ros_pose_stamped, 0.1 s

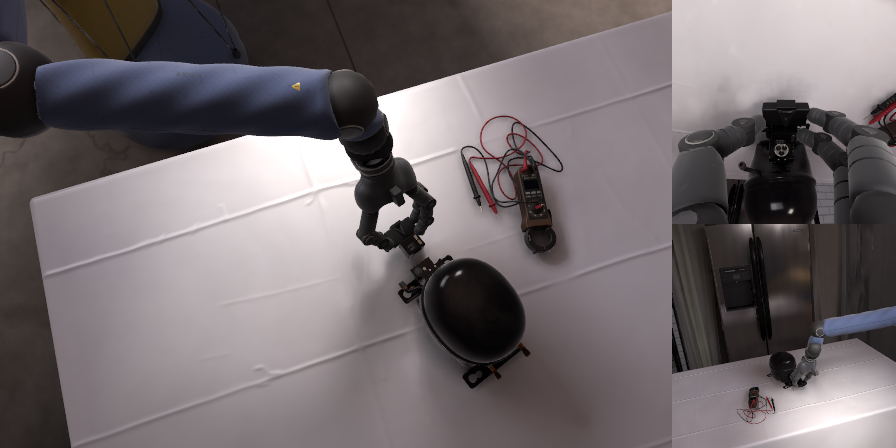R 1012 -424 827, 43 -16 -89, 47 88 7, 47, tips 0 -36 176, 15 39 178, -15 28 177. Camera 1042 -761 1827, -14 28 -95, 89 45 0
pose: {position: {x: 1.0123, y: -0.4236, z: 0.8273}, orientation: {x: 0.241, y: 0.941, z: -0.025, w: 0.236}}
gripper: {position: 0.0469}
thumb: {thumb_x: 0.0000, thumb_y: -0.0357, thumb_z: 0.1756}
index: {index_x: 0.0152, index_y: 0.0388, index_z: 0.1777}
middle: {middle_x: -0.0152, middle_y: 0.0284, middle_z: 0.1767}

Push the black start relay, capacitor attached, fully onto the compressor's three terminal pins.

pose: {position: {x: 1.0242, y: -0.4303, z: 0.8289}, orientation: {x: 0.240, y: 0.941, z: -0.031, w: 0.236}}
gripper: {position: 0.0319}
thumb: {thumb_x: 0.0000, thumb_y: -0.0017, thumb_z: 0.1621}
index: {index_x: 0.0152, index_y: 0.0068, index_z: 0.1688}
middle: {middle_x: -0.0152, middle_y: 0.0067, middle_z: 0.1693}
